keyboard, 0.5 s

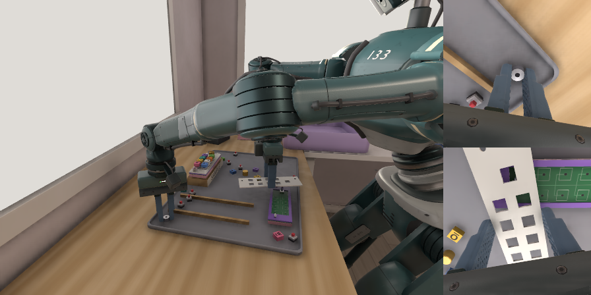R 140 330 659, 3 100 0, -1 0 -100, 57. L -143 370 536, 0 100 -1, -96 0 -29, 15. Base. Camera 390, 0 33 94, 100 0 0

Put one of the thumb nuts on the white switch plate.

R> d39 f1 s13 k1 q41 j1 x6 L> x6
